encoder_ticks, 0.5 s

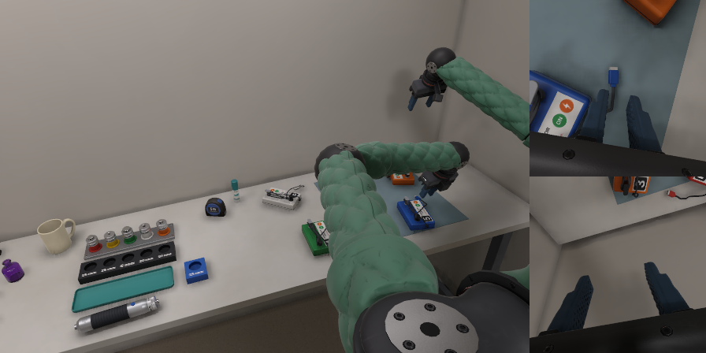R joints 63 38 -40 76 43 -90 23, 1028 -441 288, 45 -10 -89, 10 99 -6, 60. L joints 82 -13 -107 62 66 -70 -94, 825 -369 45, 38 2 -93, 4 -100 0, 22. Torso joints 732. Camera -66 406 845, 82 -18 -54, -26 -96 -8
2761,2479,1598,2913,2542,1028,2313,60,2976,1903,835,2753,2797,1255,975,22,732

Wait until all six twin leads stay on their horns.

2761,2480,1598,2913,2542,1027,2312,60,3055,2000,851,2949,2805,1243,962,70,732
